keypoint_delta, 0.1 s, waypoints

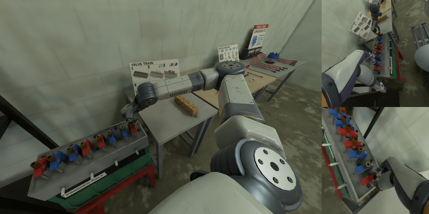R -154 426 373, 0 100 0, -92 1 39, 4, tips 14 32 124, 16 59 126, 7 45 62, -10 43 55, -22 42 50. L -449 228 9, 0 100 1, -50 0 -87, 96, tips 15 12 123, 21 -106 124, 4 -106 125, -13 -107 122, -28 -104 102. Base. Head -40 40. Camera 548, 0 65 76, 100 0 0

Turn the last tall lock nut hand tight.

R500500498484500490515500509t505514495i503483493m500500500r500499500l500500500 L500500500 B500500500 E501500
